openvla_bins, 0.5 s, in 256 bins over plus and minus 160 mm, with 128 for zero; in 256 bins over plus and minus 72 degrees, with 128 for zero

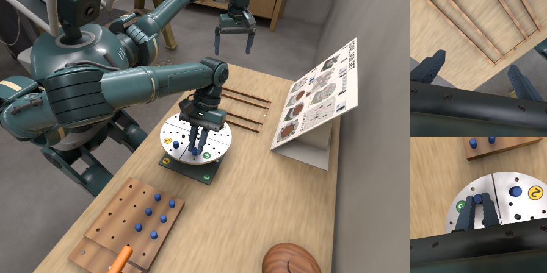R -26 32 633, -21 90 39, -91 -32 24, 14. L 101 -316 843, -4 66 75, -99 8 -13, 106. Base. Camera 617, 5 -67 -75

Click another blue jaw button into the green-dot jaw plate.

128 123 123 128 128 128 1 128 128 128 128 128 128 246 128 128 128
